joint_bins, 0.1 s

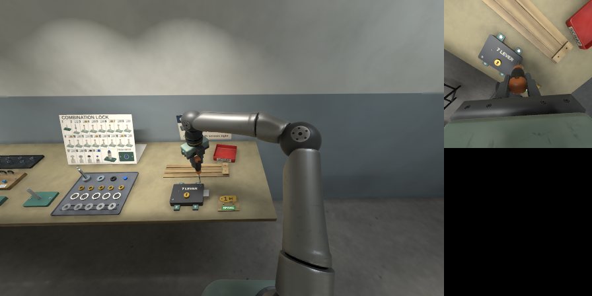R joints 15 57 76 89 -57 78 -157, 539 268 211, 2 2 -100, 69 -72 0, 31. Torso joints 530. Camera 16 151 750, 76 1 -65, 1 -100 0

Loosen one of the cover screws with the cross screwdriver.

128 127 128 128 129 129 130 53 128
